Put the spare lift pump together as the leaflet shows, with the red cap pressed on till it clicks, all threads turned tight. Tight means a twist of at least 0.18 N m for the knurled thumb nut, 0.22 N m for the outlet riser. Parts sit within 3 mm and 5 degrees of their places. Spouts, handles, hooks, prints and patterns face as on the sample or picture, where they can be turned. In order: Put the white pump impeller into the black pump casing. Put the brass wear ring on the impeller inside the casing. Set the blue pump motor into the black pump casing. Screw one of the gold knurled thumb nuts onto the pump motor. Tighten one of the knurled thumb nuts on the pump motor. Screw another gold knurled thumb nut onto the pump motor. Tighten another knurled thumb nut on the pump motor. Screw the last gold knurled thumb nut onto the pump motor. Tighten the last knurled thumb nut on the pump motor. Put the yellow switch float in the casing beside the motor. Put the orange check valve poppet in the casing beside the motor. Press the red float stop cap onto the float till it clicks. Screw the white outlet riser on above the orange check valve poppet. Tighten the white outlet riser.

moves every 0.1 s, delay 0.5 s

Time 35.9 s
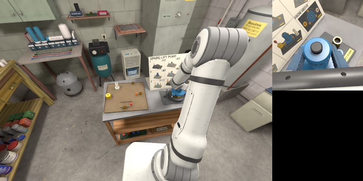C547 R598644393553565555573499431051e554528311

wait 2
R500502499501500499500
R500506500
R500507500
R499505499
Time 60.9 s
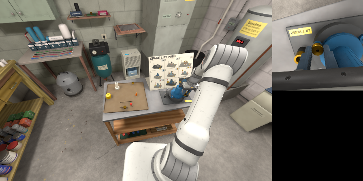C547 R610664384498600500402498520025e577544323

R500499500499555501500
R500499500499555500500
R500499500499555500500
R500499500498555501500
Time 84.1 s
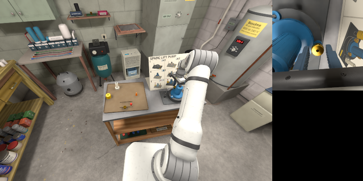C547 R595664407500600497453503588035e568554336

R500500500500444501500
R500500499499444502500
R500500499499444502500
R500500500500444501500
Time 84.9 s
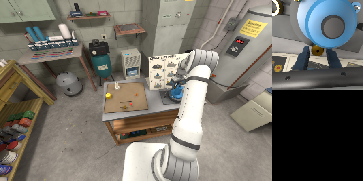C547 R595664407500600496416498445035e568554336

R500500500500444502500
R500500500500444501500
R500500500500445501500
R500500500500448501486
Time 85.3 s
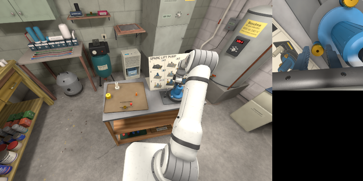C547 R595664407500600497485497401035e568554336

R501500500500465501500
hold
R500499499500518500500
R500499499500543499500
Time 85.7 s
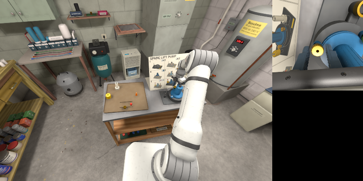C547 R595664407500600497563497422035e568554336

R500499499500554499500
R500499499500556498500
R500499499500556498500
R500499500500556498500
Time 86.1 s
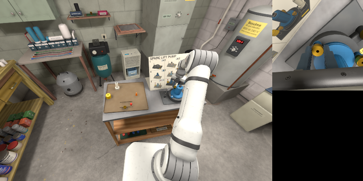C547 R595664407500600497577498436025e568554336

R500499500500556499500
R500499500500556499500
R500499500500556499500
R500499500500556498500
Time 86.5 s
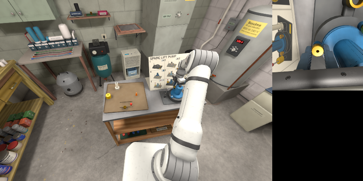C547 R595664407500600497516497401025e568554336

R500499500500556498500
R500499500500556499500
R500499500501556499500
R500499500500556498500
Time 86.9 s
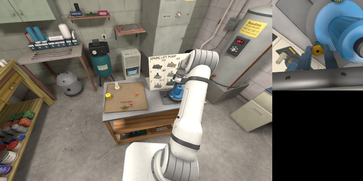C547 R595664407500600497438498422025e568554336

R500499500500556498500
R500499500500556498500
R501499500500555498500
R501499500500555498500
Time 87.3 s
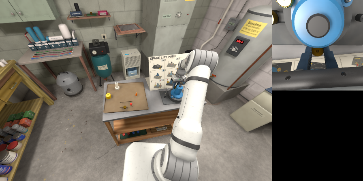C547 R595664407500600497400500504025e568554336

R501499500500556498500
R501499500500556498500
R501499500500556498500
R501499500500556498500
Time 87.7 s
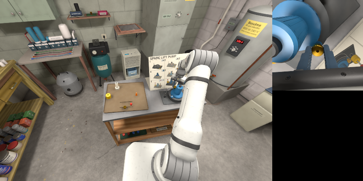C547 R595664407500600497435502576025e568554336

R501499500500556498500
R501499500500556498500
R501499499500556498500
R501499499500556498500
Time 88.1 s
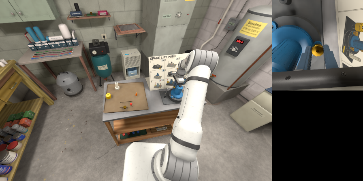C547 R595664407500600497502503600025e568554336

R501499499500556498500
R501499499500552498510
R500499499500535499509
R500499499500517499500
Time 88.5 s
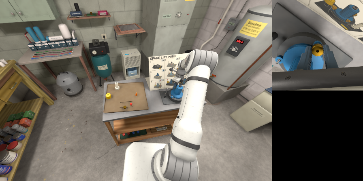C547 R595664407500600497576502565025e568554336

hold
hold
R500500500
hold
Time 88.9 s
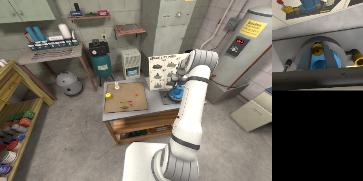C547 R595664407500600497600500490028e569554336

hold
hold
R500500500500477501500
R500500500500454501500
R500500500500445501500
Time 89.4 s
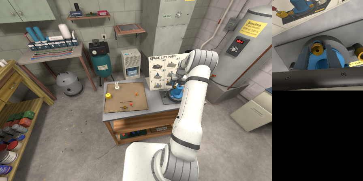C547 R595664407500600497599499486034e568554336

R500499500500444501500
R500499499500444502500
R500500499500444502500
R500500500500444501500
R500500500500444501500
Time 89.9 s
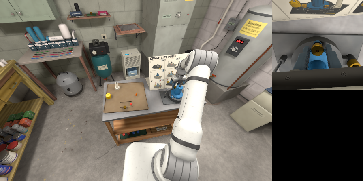C547 R595664407500600497592501538034e568554336

R500499500499444501500
R500499500499445501500
R500500500500445502500
R500500500500444502500
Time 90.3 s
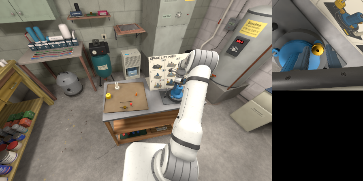C547 R595664407500600497534503594034e568554336

R500500499500444501500
R500500500500444501500
R500499500500444501500
R500500500499444501500
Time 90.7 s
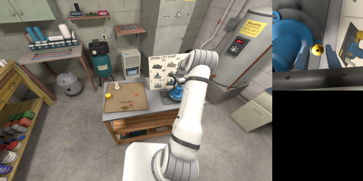C547 R595664407500600497453503588034e568554336

R500500499499444501500
R500500500500444502500
R500499500500444502500
R500499500500444501500
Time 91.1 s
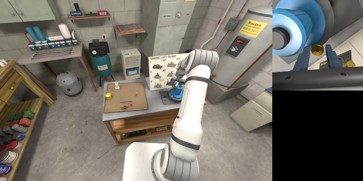C547 R595664407500600497406501535034e568554336

R500500500500444501500
R500500500500444501500
R500500500500445501500
R500499500500445501500
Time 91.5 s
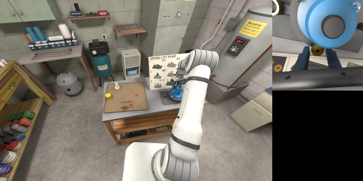C547 R595664407500600497417498445034e568554336

R500499499500444502500
R500500499500444502500
R500500500500444501500
R500500500500447501487
